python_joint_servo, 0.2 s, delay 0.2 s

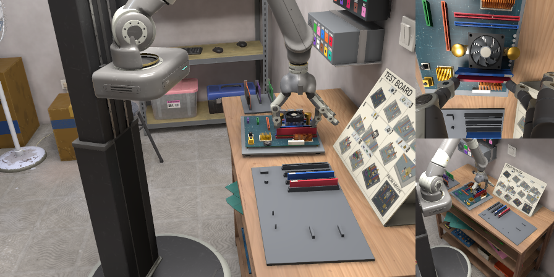R joints -32 43 -6 113 3 29 -6, 501 222 87, 1 0 -100, 96 29 1, 98, tips 0 -65 177, 30 120 161, 0 56 179, -30 119 162. Torso joints 878. Base. Camera 713 -1104 717, -33 83 -46, 94 34 -7
arm.servo_j([-0.560, 0.742, -0.111, 1.966, 0.053, 0.506, -0.108])
arm.gripper.move(0.098)
arm.move_thumb(0.000, -0.065, 0.177)
arm.move_index(0.030, 0.120, 0.161)
arm.move_middle(0.000, 0.056, 0.179)
arm.move_ring(-0.030, 0.119, 0.162)
torso.move(0.878)
base.move(0.000, 0.000, 0.000)

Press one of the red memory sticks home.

arm.servo_j([-0.563, 0.766, -0.112, 1.952, 0.052, 0.503, -0.104])
arm.gripper.move(0.110)
arm.move_thumb(0.000, -0.067, 0.176)
arm.move_index(0.030, 0.125, 0.156)
arm.move_middle(0.000, 0.065, 0.179)
arm.move_ring(-0.030, 0.123, 0.158)
